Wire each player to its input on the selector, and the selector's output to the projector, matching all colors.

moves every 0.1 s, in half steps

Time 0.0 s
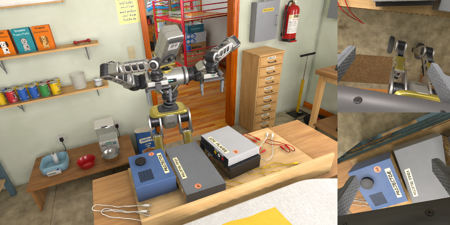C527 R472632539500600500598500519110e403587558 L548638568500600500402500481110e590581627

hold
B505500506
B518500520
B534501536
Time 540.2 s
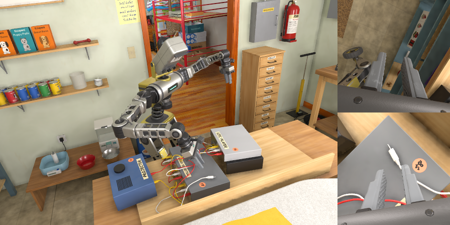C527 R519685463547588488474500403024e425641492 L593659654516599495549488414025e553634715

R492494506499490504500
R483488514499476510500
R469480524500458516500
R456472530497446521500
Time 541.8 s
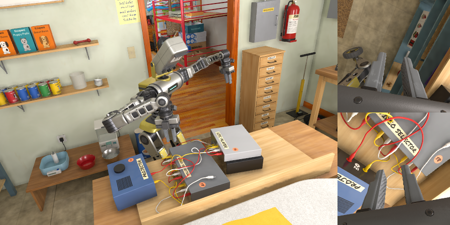C527 R484660485510599489598488482024e413635496 L593659654516599495549488414025e553634715

R489492507494482500500
hold
hold
hold
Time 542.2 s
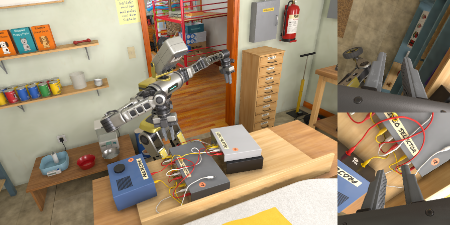C527 R483659485511599487599488490024e411635497 L593659654516599495549488414025e553634715

B500500495
B500500487
B500500478
R498500499 B500500469
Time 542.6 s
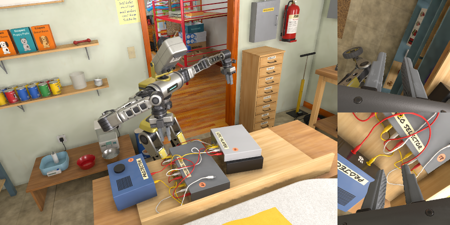C527 R477659485510599487598488485024e407635499 L595659648516599495545488411025e556634712

L500500497 B500500460
B500500452
B500500445
B500500438
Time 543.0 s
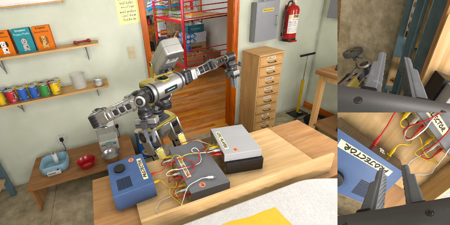C527 R457659485508599485595488471024e392635508 L598659629515599492531488406025e569634698

R497500501 B500500432
L501500498 B500500427
B500500423
B500500420
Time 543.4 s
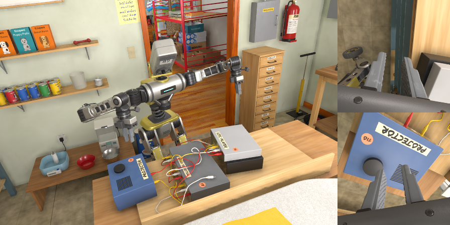C527 R428659490505599484586488451024e370635527 L598659599513599489510488401025e584634674

B500500418
B500500417
B500500417
B500500418
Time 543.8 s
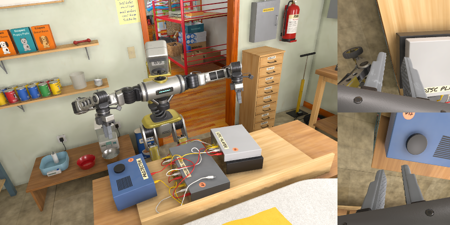C527 R399659503501599483571488431024e351635553 L590659567510599487485488402025e595634644

B500500420
B500500423
B500500427
B500500432
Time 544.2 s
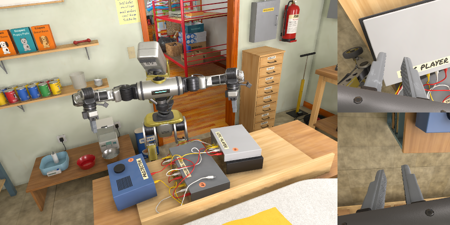C527 R375659521497599483554488417024e340635581 L575659541507599485464488408025e598634614

B500500439
B500500446
B500500453
R502500499 L501500502 B500500460
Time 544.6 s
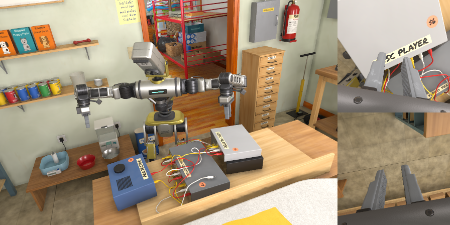C527 R361659537494599484540488409024e336635603 L562659525504599484450488414025e595634592

B500500469
B500500478
R501498497 L503500501 B500500488
hold
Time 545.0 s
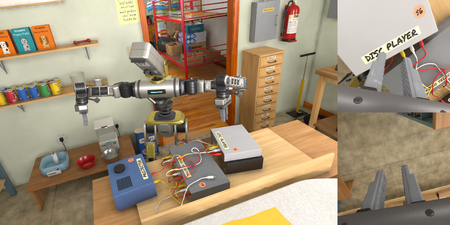C527 R357659542493599484535488407024e335635612 L557659520503599483445488417025e593634583

hold
hold
hold
hold
E513500
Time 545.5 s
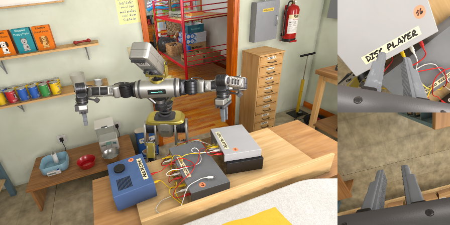C527 R357659542493599484535488407024e335635611 L558659520503599483445488417025e593634583

E540500
E575500
E606500
E626500
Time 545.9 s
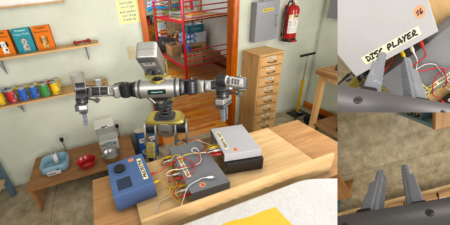C527 R357659542493599484535488407024e335635611 L558659520503599483445488417025e593634583

E629500
E614500
E584500
hold
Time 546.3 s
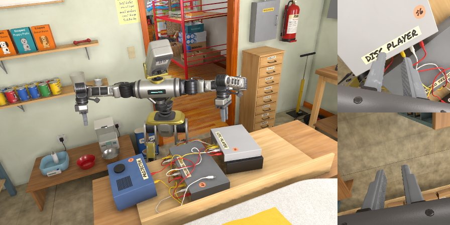C527 R357659542493599484535488407024e335635611 L558659520503599483445488417025e593634583

hold
hold
hold
hold
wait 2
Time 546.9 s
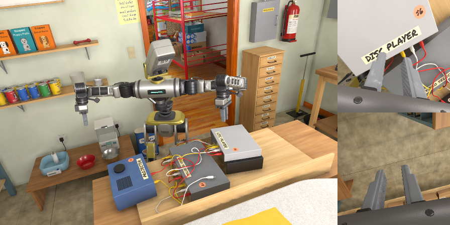C527 R357659542493599484535488407024e335635611 L558659520503599483445488417025e593634583

L494504493502486501500
L490508484503468503500
L482514472504448506500
L477516463505434509500
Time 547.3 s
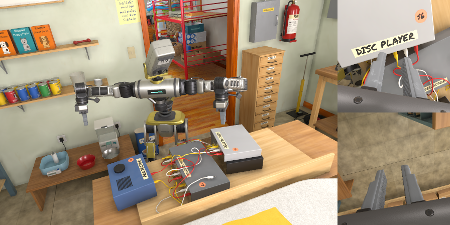C527 R357659542493599484535488407024e335635611 L555661516504599487470489405025e592633579

L474518457505424509500
L472520456502420510500
L470520455500420509500
L472520456499420511500
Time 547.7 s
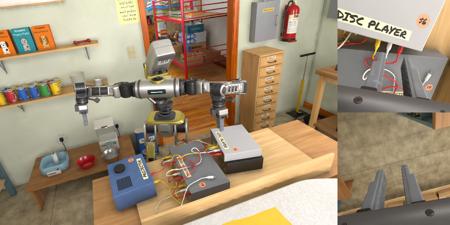C527 R357659542493599484535488407024e335635611 L549665507504600491528491404025e588632568

L470520455498420510500e482494463
L472520456497420512500
L471518453495422511500
L473518454494422508500
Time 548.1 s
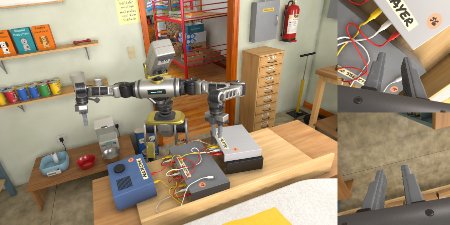C527 R357659542493599484535488407024e335635611 L543669498501600491572493431025e584632560

L471518453492420507500
L473520454490420507500
L473520452489420506500
L473518452489420504500e472498465
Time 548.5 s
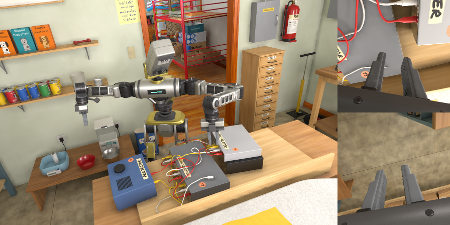C527 R357659542493599484535488407024e335635611 L537674487504599485599494490025e579633552

L473518452489420504500e466496460
L475518453488422501500e465500462
L476520456489422499500e459504459
L476518456490420498500e450500455
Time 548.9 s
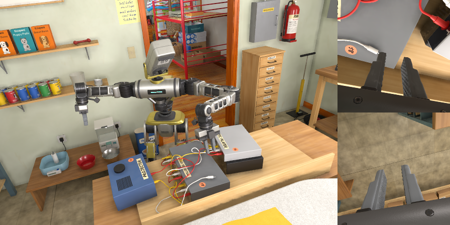C527 R357659542493599484535488407024e335635611 L532678477513598483589496546025e571633543

L476518456488420497500
L476518456489422495500
L477520459492422494500
L475520458493422492500
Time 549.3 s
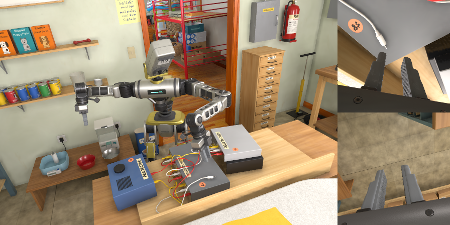C527 R357659542493599484535488407024e335635611 L527682468526596488548498587025e558633533

L476518460493422490500
L477516463493426490500
L482512472494442493500
L487510481496460494500
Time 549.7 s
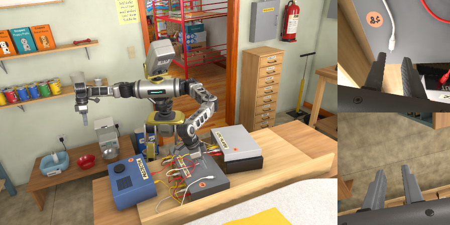C527 R357659542493599484535488407024e335635611 L522685461535594500502500600025e538635525

L494504489499478497500
hold
hold
hold
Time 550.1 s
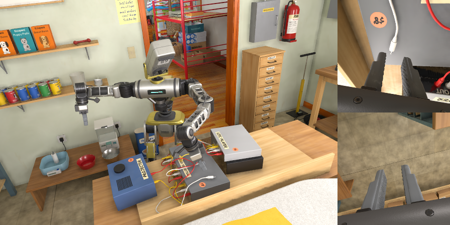C527 R357659542493599484535488407024e335635611 L522685460536593502496500600025e533635524

hold
hold
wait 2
L508518502
L516538503
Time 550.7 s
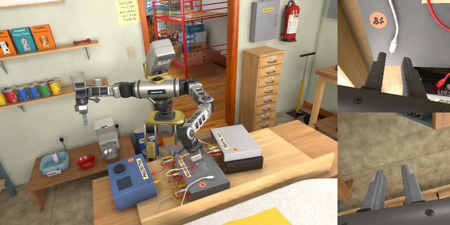C527 R357659542493599484535488407024e335635611 L523687460536593502496500600025e534636524

L523556502
L526560501
L522554501
L517542501
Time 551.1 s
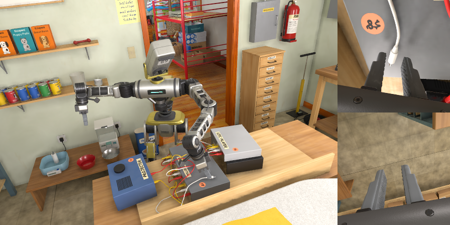C527 R357659542493599484535488407024e335635611 L527698460536593502496500600025e537641525

L509530500
L503520499498500499500
L500512500
hold
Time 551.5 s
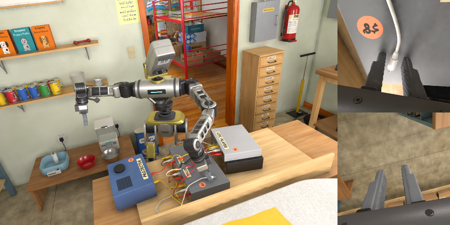C527 R357659542493599484535488407024e335635611 L528702460536593501496501600025e538643525

hold
L500504500500500500475
L500502500
hold
hold
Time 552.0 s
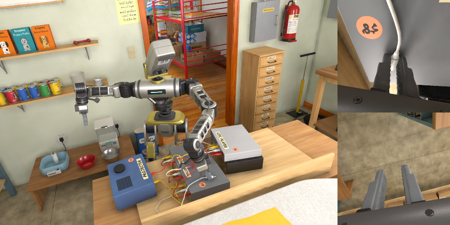C527 R357659542493599484535488407024e335635611 L528702461536593501496500600010e538643525

hold
hold
L497476501
L493450501500502500500
L486426502500512500500
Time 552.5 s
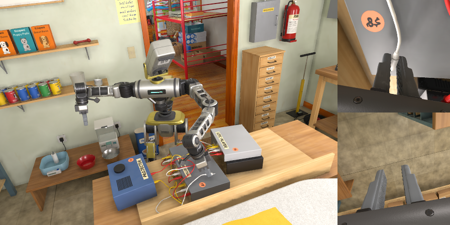C527 R357659542493599484535488407024e335635611 L527695461536593500498501600010e539641525

L480418506501526498500
L472422507501550498500
L465432510501570498500
L460438510499580497500
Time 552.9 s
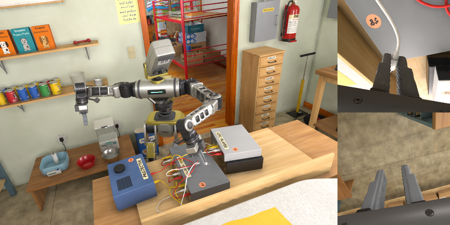C527 R357659542493599484535488407024e335635611 L521680463535593486538500593010e544633527

L458440509499582497500
L458442509499580497500
L457442511498580499500
L454448514498582499500
